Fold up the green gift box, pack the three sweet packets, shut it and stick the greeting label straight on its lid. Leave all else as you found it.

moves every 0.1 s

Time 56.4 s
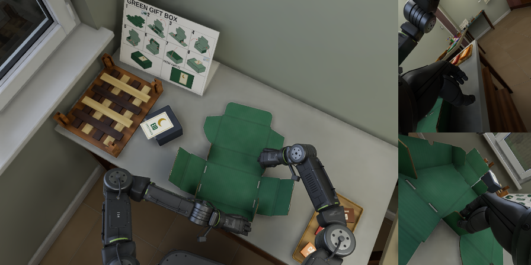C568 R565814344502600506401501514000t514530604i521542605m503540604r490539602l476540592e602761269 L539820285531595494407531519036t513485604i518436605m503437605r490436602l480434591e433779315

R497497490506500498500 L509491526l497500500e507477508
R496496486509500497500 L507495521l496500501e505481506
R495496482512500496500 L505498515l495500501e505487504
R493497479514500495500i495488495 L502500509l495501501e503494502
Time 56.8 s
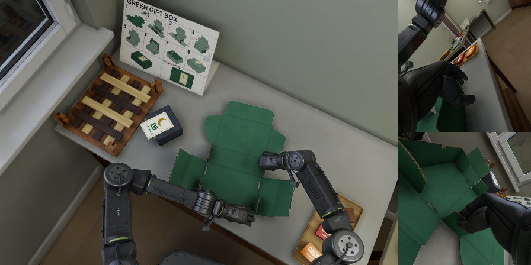C568 R564813342505599515401503514000t513530604i521542605m503540604r490539602l476540592e607760264 L541818292531595494407531520036t513485604i518436605m503437605r490436602l479433592e435772317

R492498476516500495500 Ll495502500e503497501
R491500475517500495500
R490503473517499495500
R490506474514499496500
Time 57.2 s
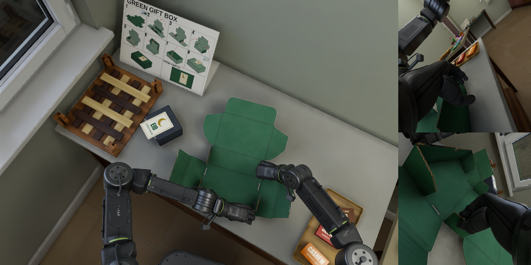C568 R563813335511593534401506516000t513529604i522540605m503539603r490537601l476540592e615759255 L542817293531595495407532520036t513485604i518436605m503437605r490436602l480434591e435772318

R491509475511499497500
R491513477508499498500 Ll493501501
R492516478507499498500t503520493i495489495
R493519480506499498500e506505487 Ll493501501
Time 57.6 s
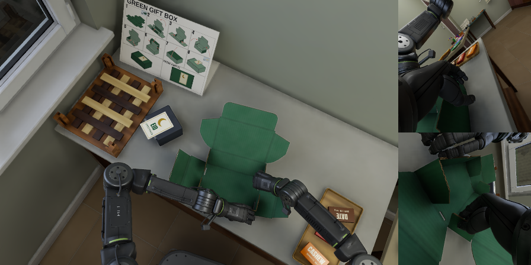C568 R560815329514588545402507516000t511529604i520540605m503539603r490538601l476540592e619759248 L542817293531595495407532520036t513485604i518436605m503437605r490436602l479434592e435772318

R494519483507500497500t505520493i497490496m501499500e504505490 Ll493501500
R495517488510501495500t507519493i501493498 L500502501l493501500
R494514492515503492500 Ll494501500
R494510494518503491500i497490495
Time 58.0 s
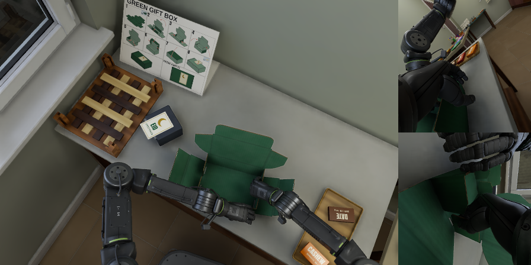C568 R559820325519581555402511518000t511530604i518542606m504540604r490538601l476540592e620761245 L542817293531595495407531520036t513485604i518436605m503437605r490436602l474435592e435772318

R495507495520504490500
R497507496520504490500i500490496
R497507497519504490500i503493498
R498505498514503493500
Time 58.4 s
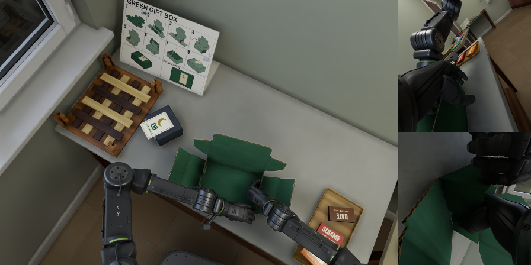C568 R558822324530565570405517525000t512531604i517543606m504541605r490539602l476540592e620770241 L542818293531595495407531519036t513485604i518436605m503437605r490436602l473435592e435772318

Ri500489496r501497499 Ll498501500
Ll499501500
hold
Ll500501500
Ll500502500
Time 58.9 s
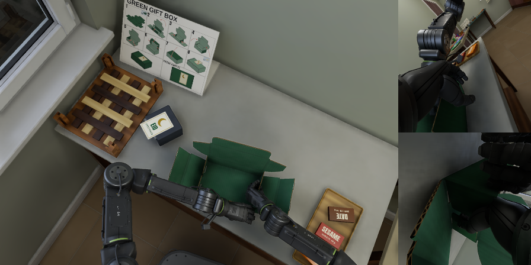C568 R558822324533559573406518528000t512531604i518542606m504541605r490538602l476540592e620773240 L542818293531595494407531519036t513485604i518436605m503437605r490436602l474435592e435772318

L494497500501498501500
L486490501502495504500
L473481502505491507500l500501500
L462472503507487510500l501499500
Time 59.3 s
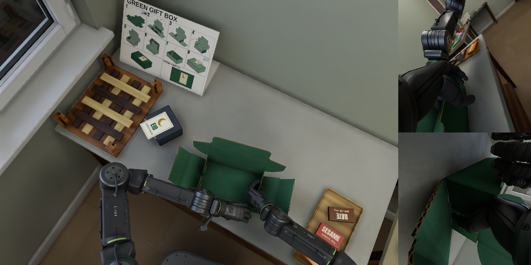C568 R558822324533559573406518528000t512531604i518542606m504541605r490538602l476540592e620773239 L536814294526597499405526514036t513485604i518436605m503437605r490436602l474437592e432771317

L453466506509485512500l502498500
L448464512509485512500l503498500
L448467522507488509500e457466488
L450474535503492504500e448468480
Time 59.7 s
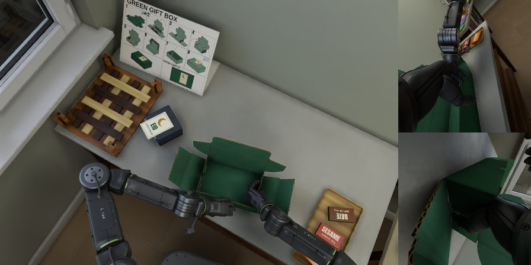C568 R558822324533559573406518528000t512531604i518542606m504541605r490538602l476540592e620773239 L522805298515598510401515502036t513485604i518436605m503437605r490436602l477434592e420763315

Rt505518493r500497498 L453480546500497500500
L455485553498500496500
L454488554497502494500
L450491551496503493500
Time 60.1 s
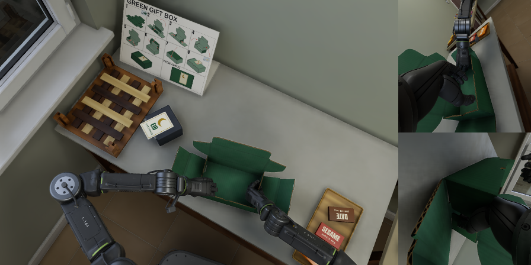C568 R558822324533559573406518528000t513531604i518542606m504541605r489538602l476540592e620773239 L505799316518598509402518501036t513485604i518436605m503437605r490436602l477434592e403756305

L446493547497503493500
L442495543497503492500
L439496540497503492500
Rt505518493r501496498 L438496538496503493500
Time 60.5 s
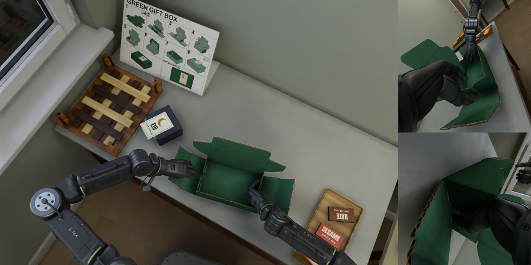C568 R558822324533559573406518528000t513531604i518542606m504541605r489538602l476540592e620773239 L486798330526596504404526503036t513485604i518436605m503437605r490436602l477434592e391756293

L439498538496504492500
L441503538496504490500
L452516536497503486500
L470532531498502482500
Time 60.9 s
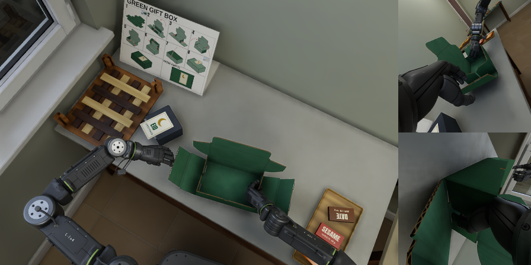C568 R558822324533559573406518528000t513530604i518542606m504541605r489537601l476540592e620773240 L470799340536593499407536505036t513485604i518436605m503437605r490436602l477434592e386757288

L491541522498502481500e512519513
L510540512499502482500e516524516
L517529504500501487500e514521513
L514517499e508515506
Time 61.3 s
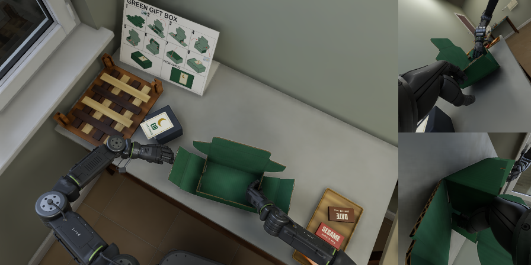C568 R558822324533559573406518528000t513530604i518542606m504541605r489537601l476540592e620773239 L470811346555583496417555506036t513485604i518436605m503437605r490436602l477434592e390764292

Le503509501
hold
hold
hold
Rr502496498
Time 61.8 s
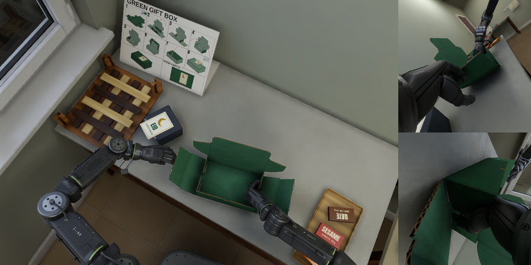C568 R558822324533559573406518528000t513530604i518542606m504541605r489537602l476540592e620773240 L471812346556583497417556506036t513485604i518436605m503437605r490436602l477434592e391767292

hold
hold
L501499500
hold
hold
L501499499
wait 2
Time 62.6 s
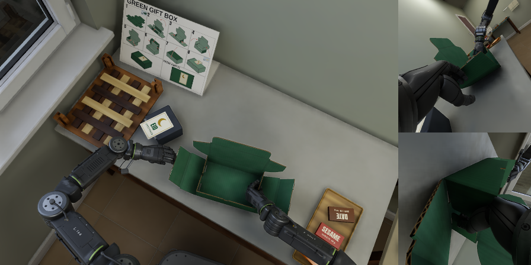C568 R558822324533559573406518528000t513530604i518542606m504541605r490537602l476540592e620773240 L472812346556583496417556506036t513485604i518436605m503437605r490436602l477434592e391767292

L511494497499502495500t500503500i500497500m500497500r500497500l500497500
L520490496499504491500i500498500
L525488495499505489500t500506500i500495500m500494500r500495500l500495500e510516506
L524487495499504491500e509517504
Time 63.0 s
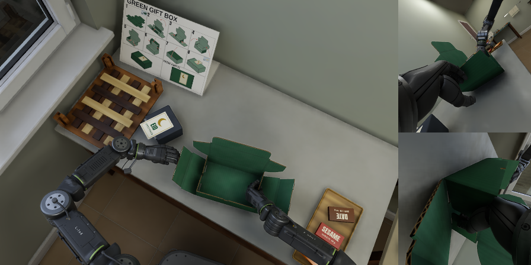C568 R558822324533559573406519528000t513530604i518542606m504541605r490537602l476540592e620773240 L475810345560580494421561508040t513487604i518434605m503434605r490433602l477432592e393769294

L521488494499503492500t500503500e508517502
L521488493499503493500t500502500m500498500r500498500l500499500e508516502
Rr501495497 L525488492499504492500t500503500i500497500m500495500r500497500l500497500e511520503
L531490491499505490500t500502500m500496500l500498500e516525505
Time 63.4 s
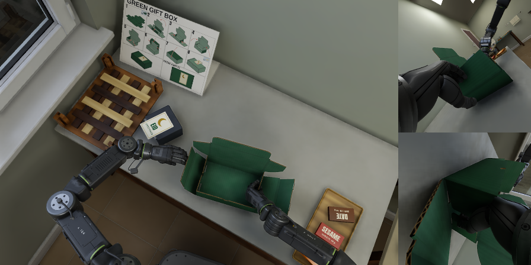C568 R558822324533559573406519528000t513530604i518542606m504541605r490537602l476540592e620773240 L484806343568573491428568510049t513492605i518430605m503430605r490429602l477427592e396774294

L535493490498505489500t500505500i500494500m500492500r500495500l500496499e521533504
L537497490498505488500t500502500i500497500m500498500r500498500l500498500e526537504
L537502489498505489500t500506500i499492500m500496500r500495500l500495498e529540502
L537506489498505491500t500503500i499494500m500499500r500497500l500498499e532539502
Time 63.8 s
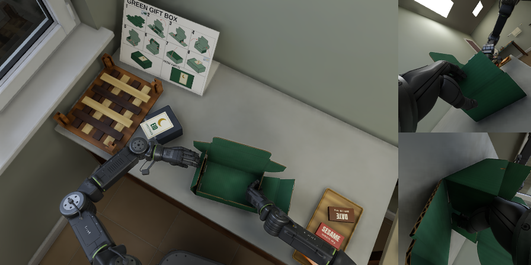C568 R558822324533559573406519528000t513530604i518542605m504540605r489537601l476540592e620773240 L494804341575565485436576513057t512495605i518427605m503424605r490425602l477424591e403785296

L537508490500506500500t500506500i500490499m500495500r500494500l499494498e531529505
R500501499 L536508491503506509500t500503500i500494499m500497500r500497500l499495498e528514511
Rr502495497 L530507492507504516500m500498500
L521507493510502520500t500499500i500503500m500501500r500501500l500499500
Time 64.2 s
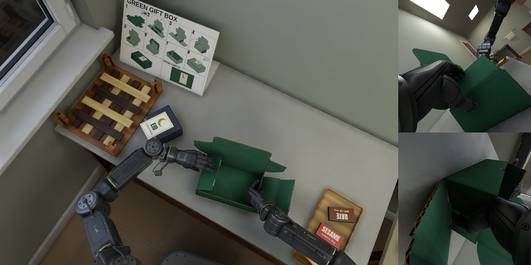C568 R558822324533559573406519528000t513530604i518542605m504540605r489537601l476540592e620773240 L506807338573565481437576517069t512501605i517417605m503421605r490420602l477421590e412792298

L513506494512500521500t500496500i500504501
L507506495514499520500t501488500i500508501m500504500r500503500l500501501
L505505496515498520500t501485500i500509501m500505500r500506500l500505502
L504506496516497519500t500493500i500504500m500503500
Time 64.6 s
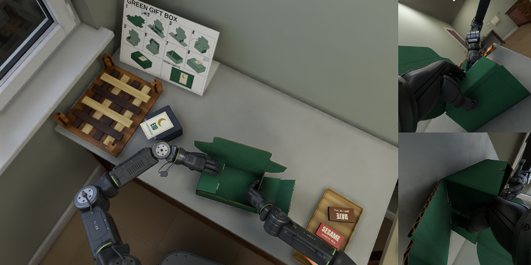C568 R558822324533559573406518528000t513530604i518542605m504540605r489536601l476540592e620773239 L510810336556582490422556526062t513496605i517422606m503422605r490422602l477421590e412786302

L504506497516497519500t500494500i500504500m500504500r500506500l500505501
L503507497516496519500t500494500i500504500m500504500l500504500
L503508498516496519500t500494500i500505500r500504500l500503500e502479511
L502509499517495518500t500494500i500505500m500504500r500503500l500502500
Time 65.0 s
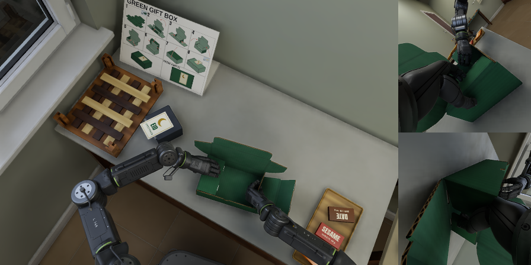C568 R558822324533559573406518528000t513530604i518542606m504540605r489536601l476540592e620773239 L510812336534594510410529531052t513492605i517426605m503427605r490429602l477429592e411779305

L501510499518495516500t500494500i500505500m500503500r500504500l500503500
L500510499519495514500t501493500i500505500m500503500l500503500
L499510500519495511500i500505500m500503500r500504500l500503500
L498509500518495507500t501494499i500504500m500504500l499503500
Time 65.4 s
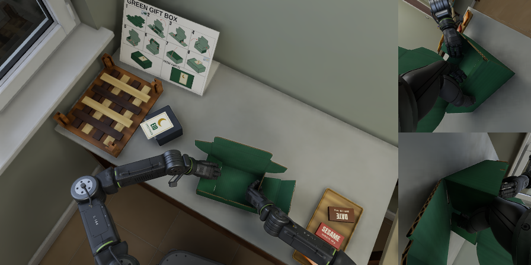C568 R558822324533559573406518528000t513530604i518542606m504540604r489536601l476540592e620773239 L510816337517594530405507530043t512487605i517430605m503431605r490434602l477432592e412775307

Rr502495497 L497509500517497503500t501494499i500504500m500504500r500504500l500504500
L496508500516498499500t501494499i500505500m500504500r500504500l500504500
L496507500515499497500t501494500i500506500m500504500l500503500
L496507500513500496500t501492499i500506499m500504499r500503500l500503500
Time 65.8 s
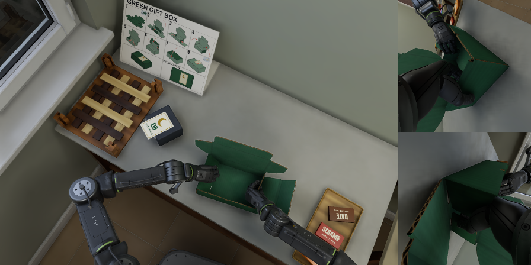C568 R558822324533559573406518528000t513530604i518542606m504540604r490536601l476540592e620773240 L509818337514588545404501527035t513483604i518434605m503436605r490438602l477436592e410776306

L496506500510500497500t501491498i500506499m500504499r500503500l500503500
L496506500506501498500t502490498i500507499m500504499r500504500l500504500
L496505501t502491498i500507499m500503500
L496505501501501498500t502491498i499508499m500503500
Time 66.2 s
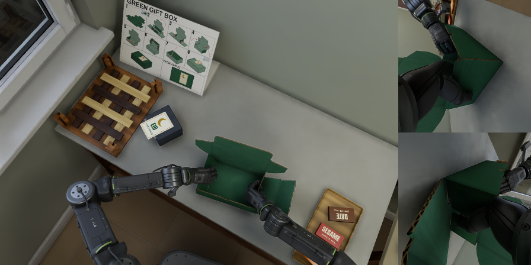C568 R558822324533559573406518528000t513530604i518542606m504540604r490536601l476540592e620773240 L508819338517582555404501528024t512476603i518438605m503441604r490442602l477441592e407777303

L495505501500501498500t503490498i499509499m500503500r500502500l500502500
L495506501500502497500t503490498i500510498m500504499
L495507502498505495500t504490498i500511498m500505499r500502500l500502500
L495507502497507493500t504489497i500512497m500507498r500502500l500502500
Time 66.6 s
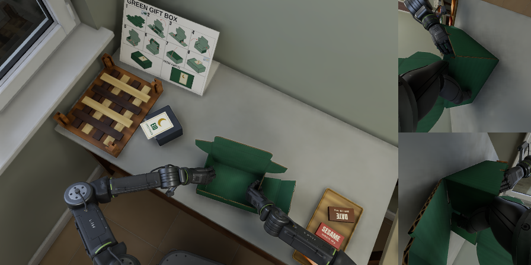C568 R558822324533559573406518528000t513530604i518542606m504540604r490536601l476540592e620773240 L507821338521581554405504530018t512472602i517441605m503443604r490444602l477443592e405777302

L495505502498506494500t504489497r500502500l500502500
L497504501499503496500t504488496i500511497m501506498r500502500l500502500
Lt504488496m501506498r500503500l500502500
L499502500t504487496i500511498m501507499
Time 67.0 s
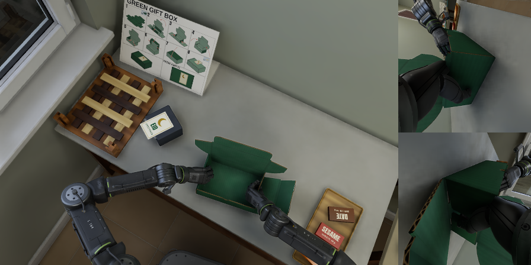C568 R558822324533559573406518528000t513530604i518542606m504540604r490536601l476540592e620773240 L506822338528581552407510535011t512470602i517445604m504446604r490446602l477445592e404776301

Lt504485495i500510497r500504499l500502500
Lt504484494i499511497m500507498r500504498
Lt504482493i499512496m500508497r500504498l500503500
Rt503518492i498491496m500497498 Lt505481492
